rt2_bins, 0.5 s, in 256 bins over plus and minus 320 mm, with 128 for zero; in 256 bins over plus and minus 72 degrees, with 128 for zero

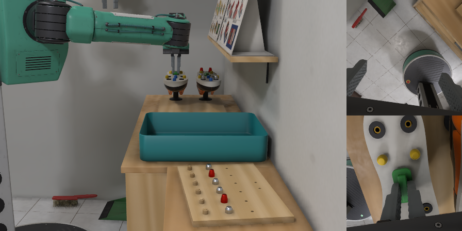R 676 -3 165, 0 0 -100, 83 -55 -1, 11. L 551 373 437, 0 0 -100, 0 -100 0, 110. Base. Camera -349 -1546 431, 53 81 -24, 84 -55 0

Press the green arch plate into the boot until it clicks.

0 128 128 123 128 128 128 254 128 128 128 128 128 128 0 128 128 128
